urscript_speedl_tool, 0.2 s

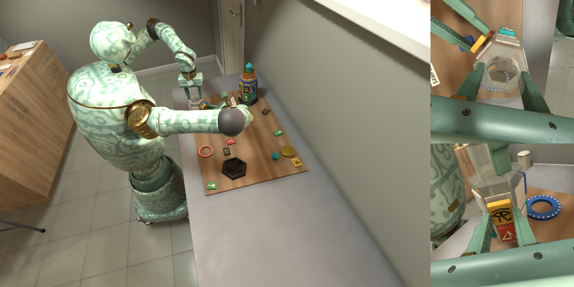R -119 678 770, -80 27 54, 56 1 83, 31. L -171 618 806, 0 100 0, -100 0 8, 52. Base. Camera 787, -8 78 62, 99 11 0

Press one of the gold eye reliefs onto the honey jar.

speedl(in_tool([0.012, 0.003, 0.042, 0.00, 0.00, 0.00]), a=5) # right
rq_move(255) # right
speedl(in_tool([0.000, 0.000, 0.000, 0.00, 0.00, 0.00]), a=5) # left
rq_move(159) # left
set_base([0.000, 0.000, 0.00])
